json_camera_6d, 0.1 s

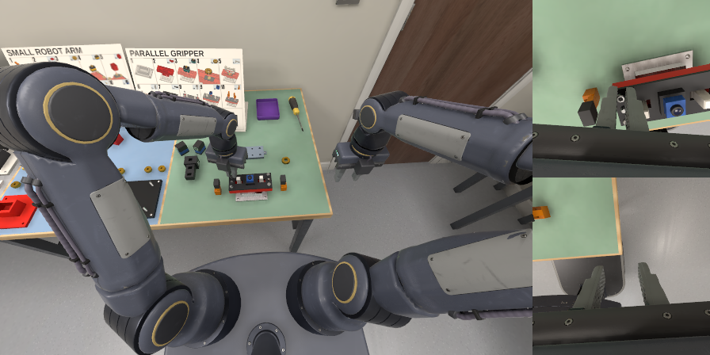R 222 -3 589, 0 53 85, 100 -6 4, 40. L -114 -15 703, 0 53 85, 97 19 -12, 9. Base. Head -4 58. Camera 670, 0 -53 -85
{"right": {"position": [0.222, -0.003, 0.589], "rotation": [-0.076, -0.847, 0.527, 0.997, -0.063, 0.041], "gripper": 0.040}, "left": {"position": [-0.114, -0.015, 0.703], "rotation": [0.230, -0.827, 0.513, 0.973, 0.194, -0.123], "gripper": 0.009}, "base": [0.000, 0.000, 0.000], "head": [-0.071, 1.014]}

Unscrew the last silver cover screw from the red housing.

{"right": {"position": [0.221, -0.003, 0.589], "rotation": [-0.076, -0.847, 0.526, 0.997, -0.063, 0.042], "gripper": 0.040}, "left": {"position": [-0.117, -0.014, 0.703], "rotation": [-0.278, -0.815, 0.507, 0.960, -0.237, 0.146], "gripper": 0.006}, "base": [0.000, 0.000, 0.000], "head": [-0.072, 1.013]}
